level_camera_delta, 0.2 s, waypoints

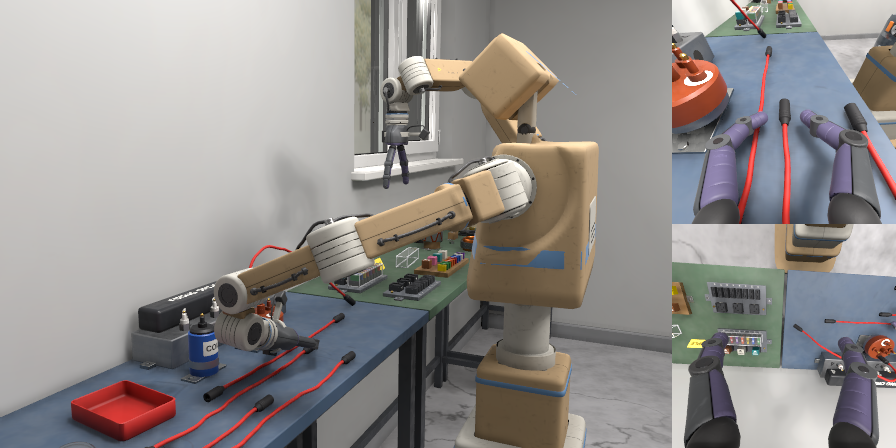R 160 124 1581, 0 100 0, -44 0 -90, 126, tips 0 -74 146, 0 74 147. L -74 432 1201, 41 40 82, 89 0 -45, 37, tips 0 27 146, 0 -27 146. Base. Camera 465, 0 15 99, 100 0 0

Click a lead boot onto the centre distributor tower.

R500500500 L506514511501501500490t500495500i500505500 B500500500
